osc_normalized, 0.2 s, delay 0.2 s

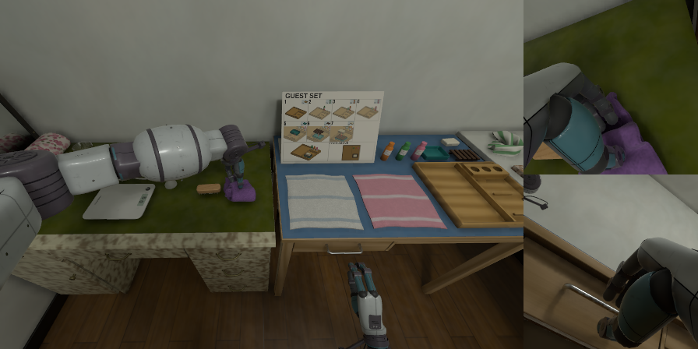R 469 -311 659, 97 1 -23, 23 -1 97, 26, tips 22 34 153, 30 81 155, 6 81 155. L 787 98 769, -22 -11 -97, -87 -43 24, 34, tips 21 -30 153, 30 -85 154, 6 -85 154. Base. Head 0 46. Camera 215 0 1398, 70 0 -72, 0 -100 0

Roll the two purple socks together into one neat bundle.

[0.000, 0.000, 0.000, 0.000, 0.000, 0.000, 0.57, 0.000, 0.000, 0.000, 0.000, 0.000, 0.000, 0.000, 0.000, 0.000, 0.011, 0.005, 0.014, 0.042, -0.093, 0.001, 0.41, -0.001, 0.013, -0.001, 0.000, -0.013, 0.000, 0.000, -0.013, 0.000, 0.000, 0.000, 0.000, 0.000, 0.000]
